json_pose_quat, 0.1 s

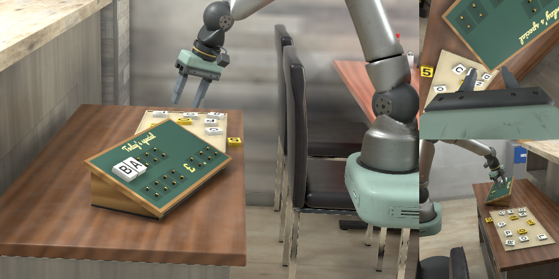R 565 18 162, 34 -1 -94, 76 59 27, 55. Camera 459 1718 590, 2 -95 -30, -100 -4 3
{"arm": {"position": [0.565, 0.018, 0.162], "rotation": [0.154, 0.445, 0.879, 0.075], "gripper": 0.055}}

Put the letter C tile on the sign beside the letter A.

{"arm": {"position": [0.550, -0.037, 0.145], "rotation": [0.161, 0.349, 0.923, 0.026]}}
